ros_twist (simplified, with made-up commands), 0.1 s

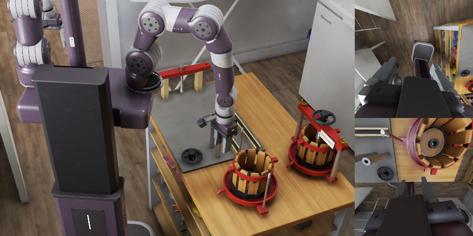R -1 -473 202, -1 0 -100, -80 -59 1, 41. L 346 226 386, 0 0 -100, 0 -100 0, 94. Base. Camera -1302 -405 1408, 77 6 -64, 8 -100 1

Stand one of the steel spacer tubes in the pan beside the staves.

right_twist: {linear: {x: 0.140, y: 0.031, z: -0.006}, angular: {x: 0.00, y: -0.02, z: 0.70}}
right_gripper: {position: 0.041}
left_twist: {linear: {x: 0.000, y: 0.000, z: 0.000}, angular: {x: 0.00, y: 0.00, z: 0.00}}
left_gripper: {position: 0.094}
cmd_vel: {linear: {x: 0.000, y: 0.000}, angular: {z: 0.00}}
